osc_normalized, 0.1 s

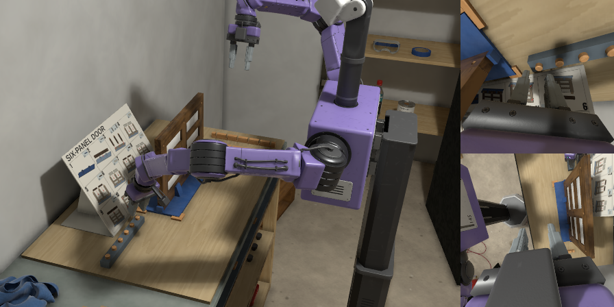R 401 -122 1346, 1 34 -94, 100 0 1, 40. L 645 163 926, 33 -19 -93, 50 87 0, 30. Base. Camera -21 1411 1924, 24 -84 -49, -96 -29 3

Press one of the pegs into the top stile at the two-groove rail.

[0.000, 0.000, 0.000, 0.000, 0.000, 0.000, 0.15, 0.000, 0.000, 0.000, 0.000, 0.000, 0.000, 0.36, 0.000, 0.000, 0.000]
